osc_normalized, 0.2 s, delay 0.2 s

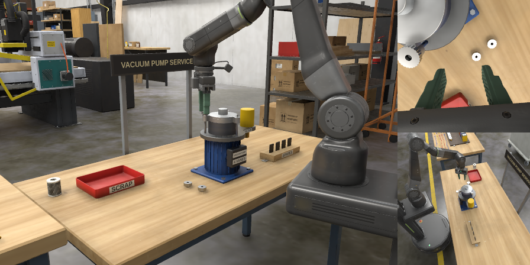R 536 -61 272, 0 0 -100, -72 69 0, 46. Base. Camera -97 1036 514, 50 -83 -25, -86 -51 0

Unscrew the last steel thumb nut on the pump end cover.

[0.091, -0.176, -0.051, -0.008, -0.011, -0.383, 0.17, 0.000, 0.000, 0.000]
